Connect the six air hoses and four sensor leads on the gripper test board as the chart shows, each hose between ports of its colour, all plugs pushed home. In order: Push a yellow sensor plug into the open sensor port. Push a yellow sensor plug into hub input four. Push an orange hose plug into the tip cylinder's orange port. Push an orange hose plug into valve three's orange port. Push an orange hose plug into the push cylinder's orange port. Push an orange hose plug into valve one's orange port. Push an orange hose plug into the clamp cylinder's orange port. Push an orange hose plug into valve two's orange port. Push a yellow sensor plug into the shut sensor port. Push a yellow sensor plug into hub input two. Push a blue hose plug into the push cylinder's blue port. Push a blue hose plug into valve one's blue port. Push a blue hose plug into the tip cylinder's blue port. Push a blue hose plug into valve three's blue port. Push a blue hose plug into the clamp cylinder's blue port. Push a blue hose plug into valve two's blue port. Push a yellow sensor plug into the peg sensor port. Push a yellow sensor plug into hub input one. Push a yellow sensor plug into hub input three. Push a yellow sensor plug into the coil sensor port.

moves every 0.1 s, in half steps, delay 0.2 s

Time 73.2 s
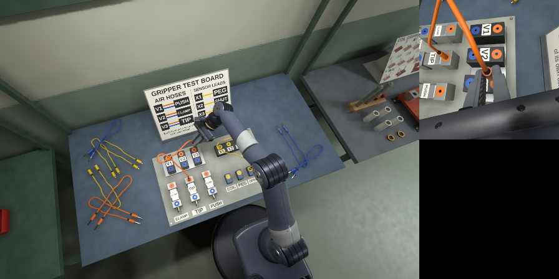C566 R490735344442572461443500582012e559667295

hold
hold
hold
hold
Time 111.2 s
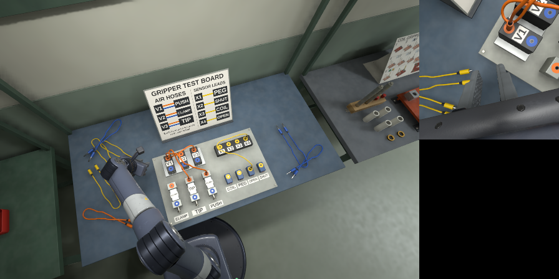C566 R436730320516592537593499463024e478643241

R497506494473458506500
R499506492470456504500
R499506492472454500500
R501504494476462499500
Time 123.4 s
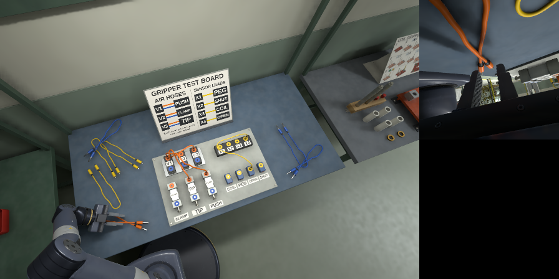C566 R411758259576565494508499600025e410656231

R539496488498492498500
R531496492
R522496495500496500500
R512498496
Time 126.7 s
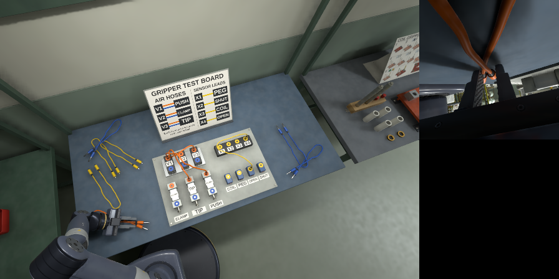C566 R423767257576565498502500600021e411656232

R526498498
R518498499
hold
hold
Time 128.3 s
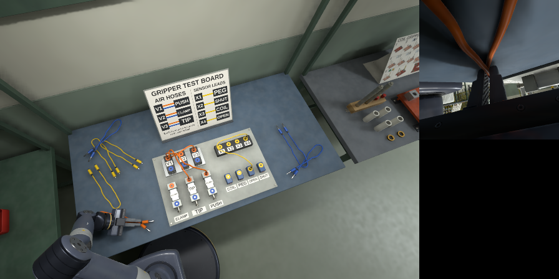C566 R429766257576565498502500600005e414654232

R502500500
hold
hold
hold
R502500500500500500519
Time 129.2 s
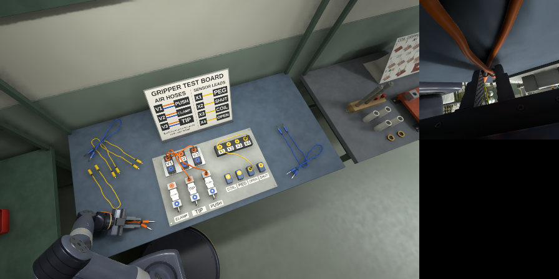C566 R429766257576565498502500600024e414654232

hold
R492488499500500502500
R480478501
R474468500
R470464500
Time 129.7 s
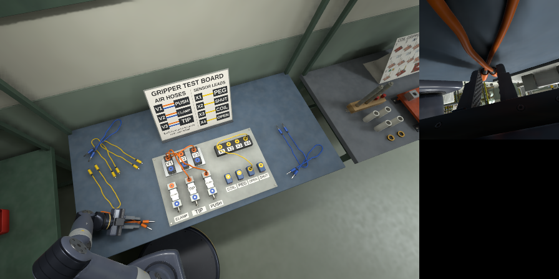C566 R427765257575566498502500600024e414654232

R476470499
R484480500
R494490499
hold
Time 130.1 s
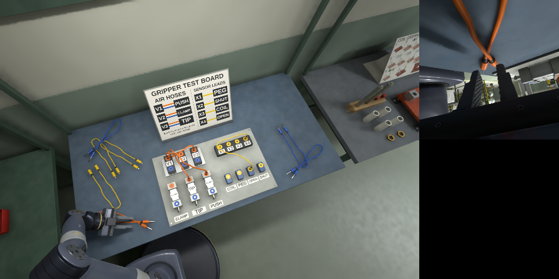C566 R421758257575566498502500600024e415651228

R502498500
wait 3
R506506501500500502487
R508512503501498504500
R512518502501496504500
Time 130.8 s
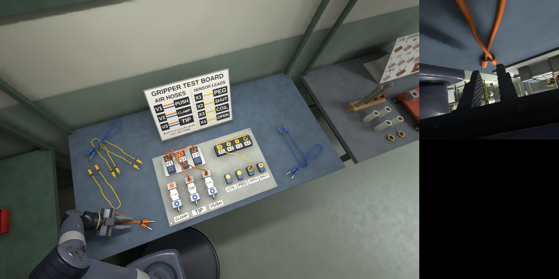C566 R421757257575566498502500600024e415651228

R512520502501494504500
R512522502
R512522500500498502500
R508520501
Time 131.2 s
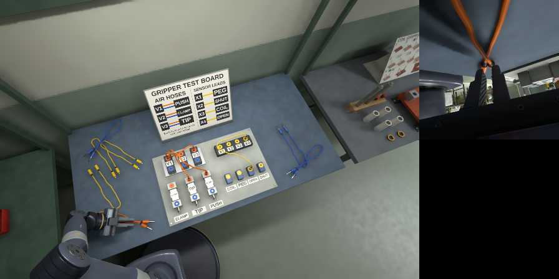C566 R423761257574568500500500600011e415651228

R504516501
R502512500
R504508499500500500503
R512504500
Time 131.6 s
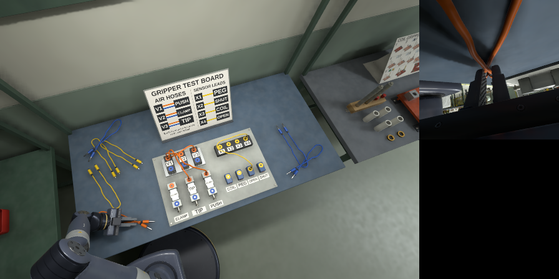C566 R424765258573568501499500600011e414653230

R524502499500500502503
R528500498
R526498500500500500517
R516498500
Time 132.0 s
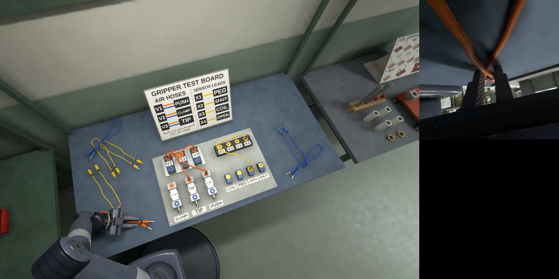C566 R426767258573568501499500600017e414653231

hold
R502500500
R502500500500500500487
hold
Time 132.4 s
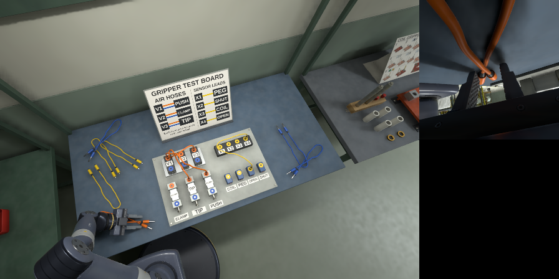C566 R430767258573568501499500600034e416652231

hold
hold
R504500499
R512498500
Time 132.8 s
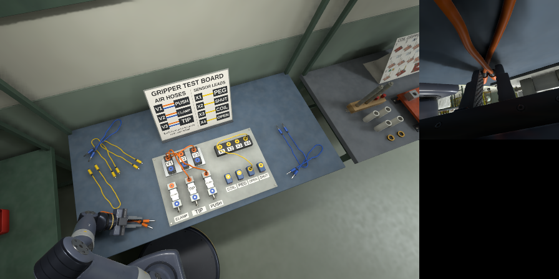C566 R430767257573568501499500600021e416652231

R522498501
R528498500
R528500500
R518500499
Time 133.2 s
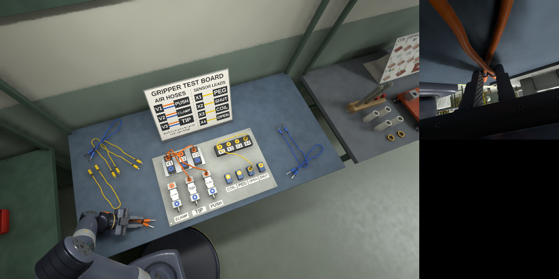C566 R432767258573568501499500600021e417652232

R508502499500500500479
hold
hold
hold
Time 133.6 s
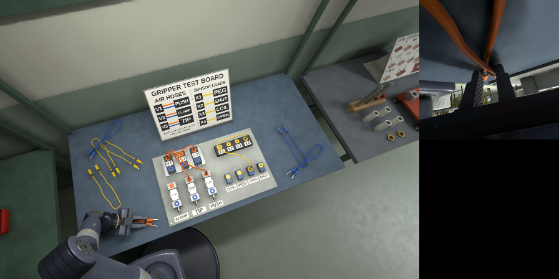C566 R435766258573568501499500600021e419651232

R502500500
hold
hold
hold
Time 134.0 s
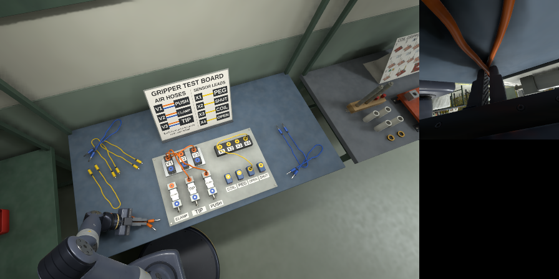C566 R436766258573568501499500600005e419651232

R502502500500500502519
hold
hold
hold
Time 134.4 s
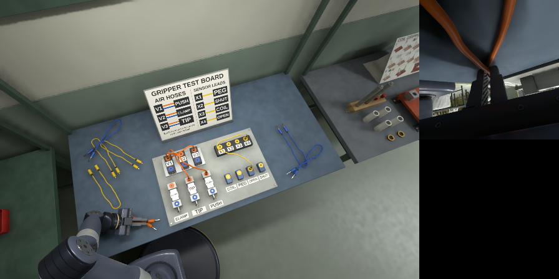C566 R435766258573568501499500600011e419651232

hold
hold
R490486501
R480472501
R474464500
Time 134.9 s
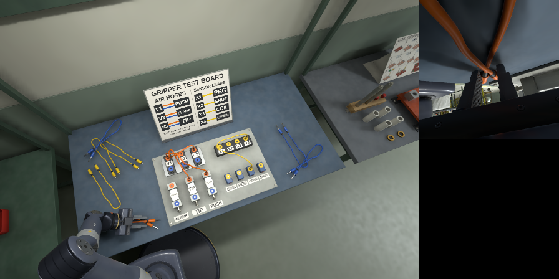C566 R436767258573568501499500600024e419651232

R472460500500498498500
R476466499
R484478500
R494488501
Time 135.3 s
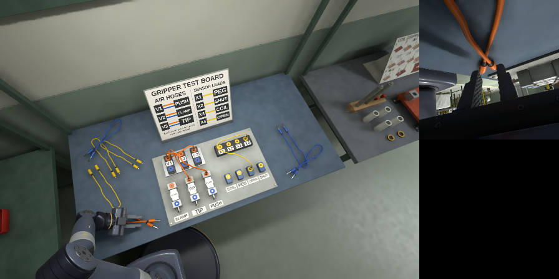C566 R430759258573568501498500600024e420648227

hold
hold
hold
R506508499500500500487
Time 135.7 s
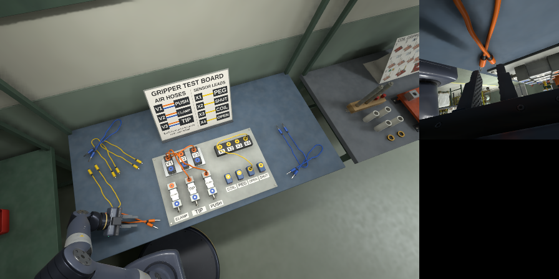C566 R428756258573568501498500600024e421648226

R508514499500498502500
R510520501500494502500
R514522500500492502500
R514526500500494502500
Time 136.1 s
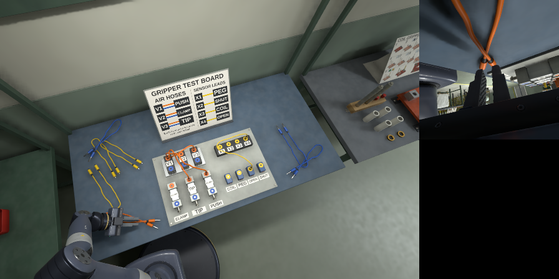C566 R428758258573568502497500600011e420648227

R510526503
R508524501
R506518499
R502514500
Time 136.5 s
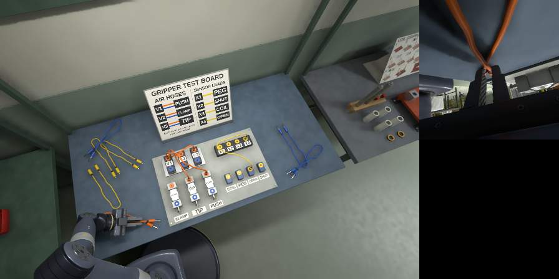C566 R431764258572569505493500600011e419650229

R504510499500500500503
R512506498
R522502499500500502503
R528498500
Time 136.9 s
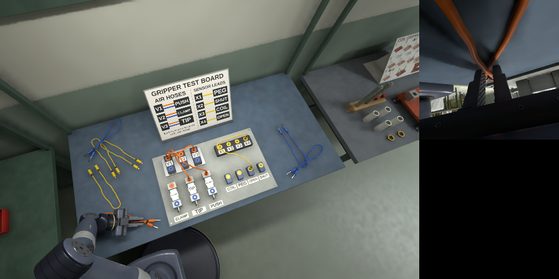C566 R432767258573569505493500600014e417651230

R526500500500498500517
R516500500
hold
hold
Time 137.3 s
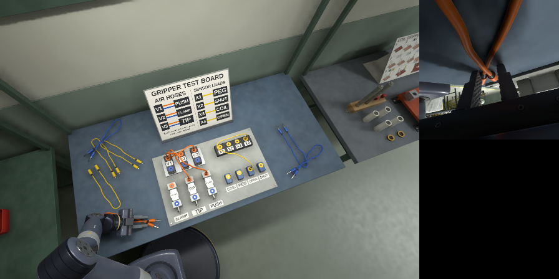C566 R437767258572569506493500600030e419651231

hold
R502498500500500500487
hold
hold
hold
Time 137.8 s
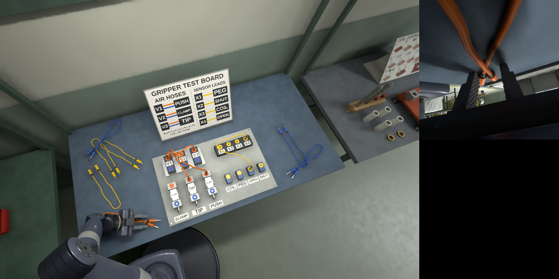C566 R437767258572569506493500600030e420650231

R506500501
R518500501
R527500502
R529500502
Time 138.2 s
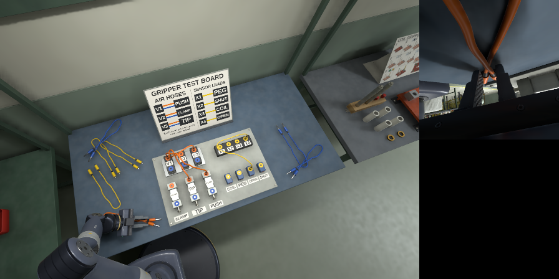C566 R437767258572569506493500600021e420650231

R522500501500500500479
R514500500
R506502499
hold
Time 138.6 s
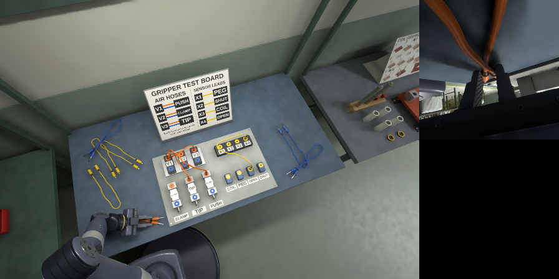C566 R442766259572569506493500600018e422649231

hold
hold
hold
hold
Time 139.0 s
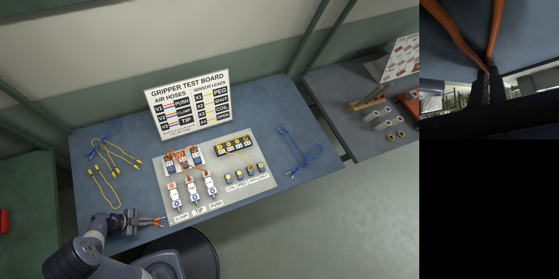C566 R442766259573569506492500600005e423649231

R502500500
hold
hold
hold
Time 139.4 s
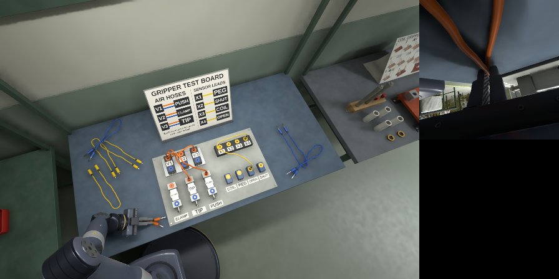C566 R443766259573568506492500600005e423649231

R502500500
hold
hold
hold
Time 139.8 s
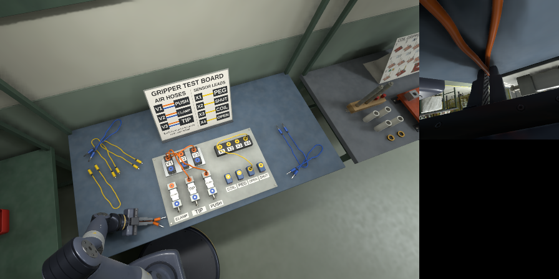C566 R443766259573569506493500600005e423649231

R502500500500500500520
hold
hold
hold
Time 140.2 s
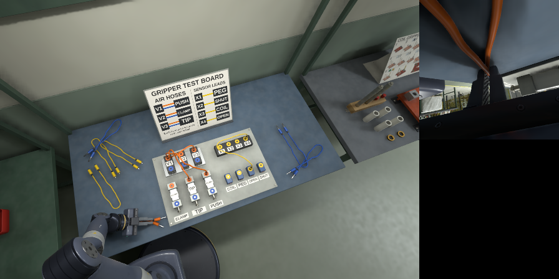C566 R443766258573569505493500600007e423649231

hold
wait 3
R500494500500500500495
R502488502
R508480503500498502500
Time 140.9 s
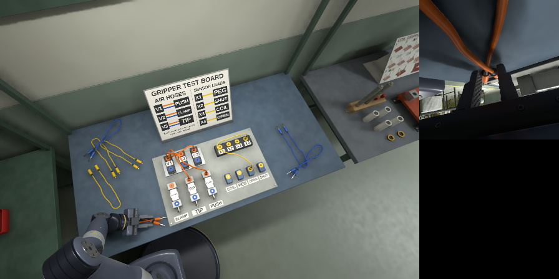C566 R443766259573569506493500600025e423649231

R515476504500496502500
R527482506500492500500
R538492511498490500500
R540504513498490502500
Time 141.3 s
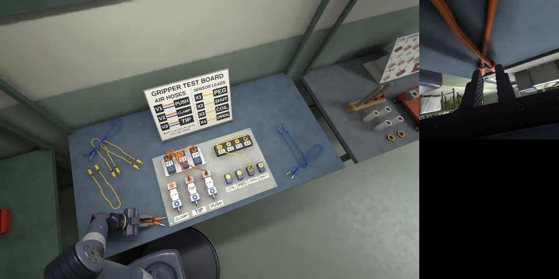C566 R444762259572569507491500600020e427646228

R538512513500490502500
R527518508
R514522502
R506520501
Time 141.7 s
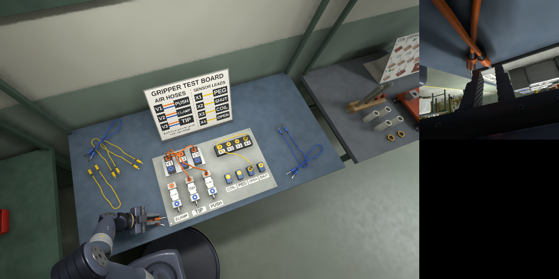C566 R452763262571570511484500599020e431645229

R502514500500500500512
R498508498
R495502495
R489502495
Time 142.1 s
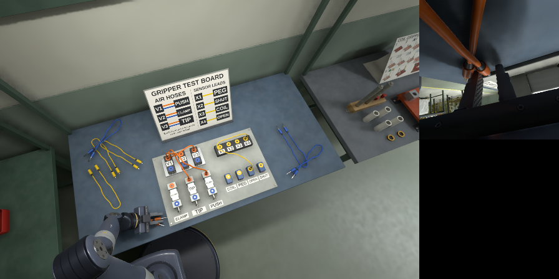C566 R454767262571570512483500599026e429647233

R483502494500500500497
R481500495
R481500495
R488500498498500502470
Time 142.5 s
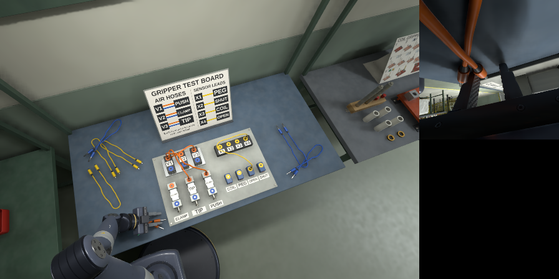C566 R452767262571569512483500599030e428648232

hold
R502500498500500500500
hold
R502500500
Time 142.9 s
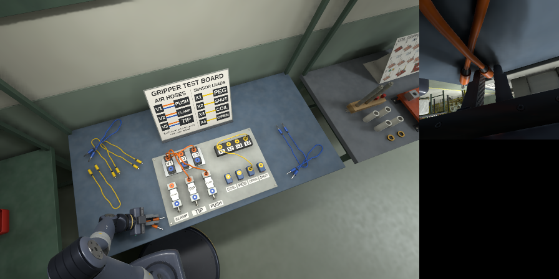C566 R449767261570570512483500599014e427648231

hold
hold
R502500500500500500510
R500500500500500500506
R494500499
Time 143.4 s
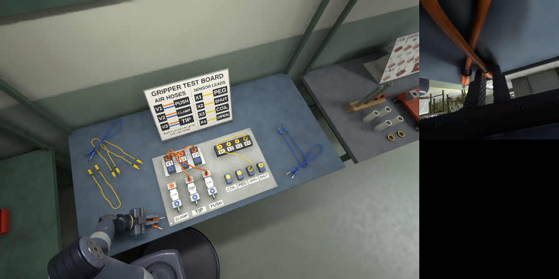C566 R449767261571570512483500599012e426648231

R490500499
R492500499
hold
hold
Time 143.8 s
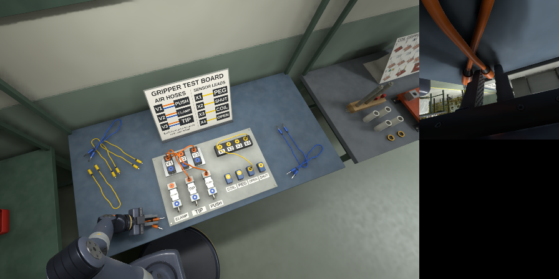C566 R448767261571570512483500599018e426648231

R502500498500500500481
hold
hold
R502500500
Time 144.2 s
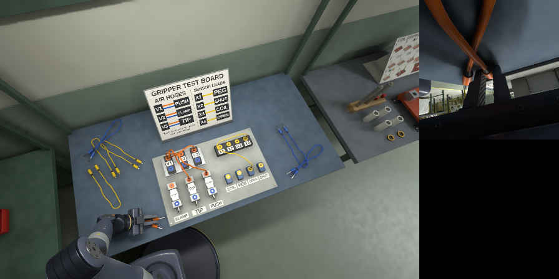C566 R448767261571569512483500599013e425648231

hold
hold
R502478500
R502454500
R502430500500500502500
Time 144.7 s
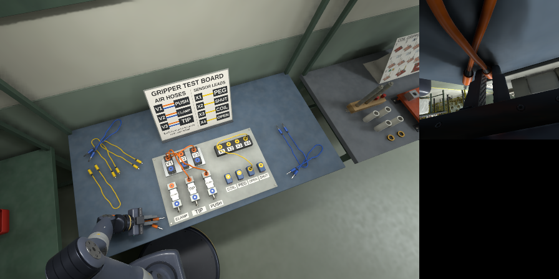C566 R448767261571569512483500599012e425648231

R500410498501502504500
R495394493498510516500
R490384487496518531500
R488386484496526545500
